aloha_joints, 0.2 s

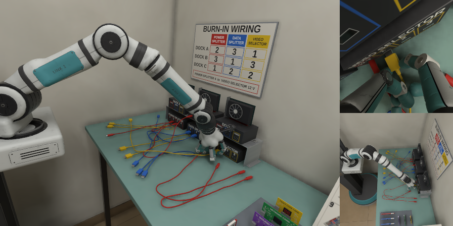R joints 25 52 79 32 25 126, 757 -255 821, 48 3 -87, -87 -5 -49, 38, tips 0 28 101, 16 -1 144, 16 22 108, -16 22 108, -15 -3 144. Torso joints 632. Base. Camera 111 -751 1305, 56 75 -36, 81 -58 6
[0.428, 0.914, 1.387, 0.560, 0.443, 2.191, 0.24, 0.000, 0.028, 0.101, 0.016, -0.001, 0.144, 0.016, 0.022, 0.108, -0.016, 0.022, 0.108, -0.015, -0.003, 0.144, 0.632, 0.000, 0.000, 0.000]

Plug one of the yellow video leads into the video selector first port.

[0.426, 0.922, 1.367, 0.546, 0.452, 2.209, 0.25, 0.000, 0.029, 0.100, -0.002, -0.001, 0.134, 0.016, 0.022, 0.108, -0.016, 0.022, 0.108, 0.002, -0.001, 0.134, 0.632, 0.000, 0.000, 0.000]
